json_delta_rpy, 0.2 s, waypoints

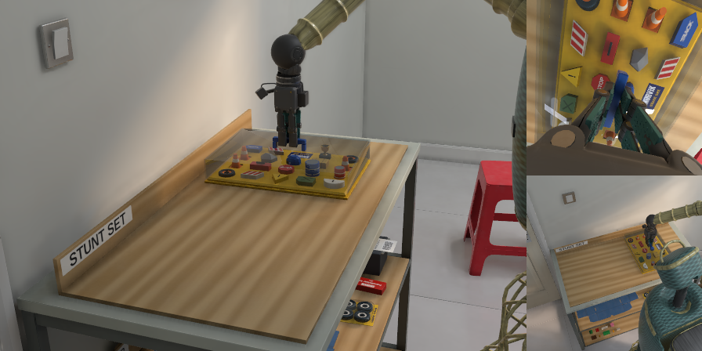R 734 -270 904, 0 0 -100, -6 -100 0, 13. Camera 295 1398 1512, 27 -88 -38, -96 -28 -3

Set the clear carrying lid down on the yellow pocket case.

{"arm": {"position": {"x": 0.2, "y": -0.5, "z": -4.4}, "grip": 0.06}}
